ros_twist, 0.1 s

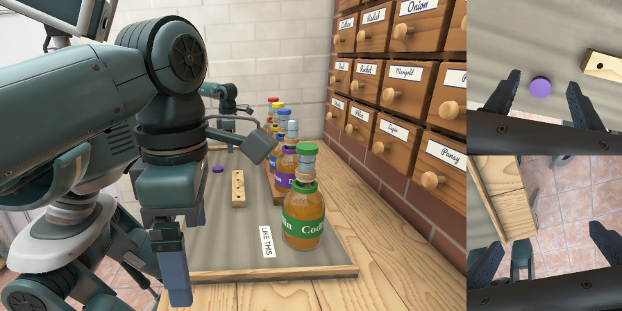R 310 -318 234, 0 0 -100, 0 -100 0, 110. L 342 360 110, 0 0 -100, 3 -100 0, 60. Base. Camera 371 -546 443, -2 93 -38, 100 0 -5

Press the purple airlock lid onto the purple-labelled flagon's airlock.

right_twist: {linear: {x: 0.000, y: 0.000, z: 0.000}, angular: {x: 0.00, y: 0.00, z: 0.00}}
right_gripper: {position: 0.110}
left_twist: {linear: {x: -0.144, y: -0.013, z: -0.134}, angular: {x: -0.01, y: 0.03, z: -0.15}}
left_gripper: {position: 0.060}
cmd_vel: {linear: {x: 0.000, y: 0.000}, angular: {z: 0.00}}
